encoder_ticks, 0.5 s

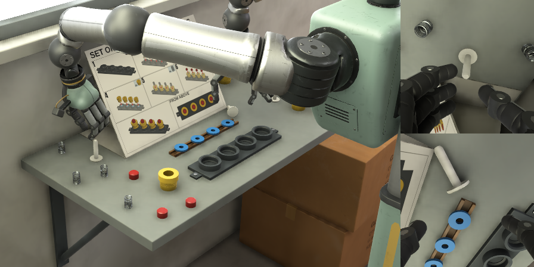R joints 105 25 -121 92 -63 20 -55, 539 -136 75, -12 8 -99, -85 -52 6, 84, tips 0 -56 145, 23 102 129, 0 46 147, -23 102 129. L joints 103 36 -124 64 -61 34 -48, 656 307 103, 1 -27 -96, 98 17 -4, 24, tips 0 22 145, 23 -20 147, 0 -20 147, -23 -20 147. Torso joints 691. Base. Camera -557 1239 942, 58 -65 -49, -73 -68 3
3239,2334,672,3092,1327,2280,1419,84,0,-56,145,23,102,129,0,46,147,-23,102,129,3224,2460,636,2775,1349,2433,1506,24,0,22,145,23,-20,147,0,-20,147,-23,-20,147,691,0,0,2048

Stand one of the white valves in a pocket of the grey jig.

3234,2312,602,2970,1370,2374,1105,49,0,-40,145,23,102,130,0,24,147,-23,102,130,3224,2460,637,2775,1349,2433,1506,24,0,22,145,23,-20,147,0,-20,147,-23,-20,147,691,0,0,2048
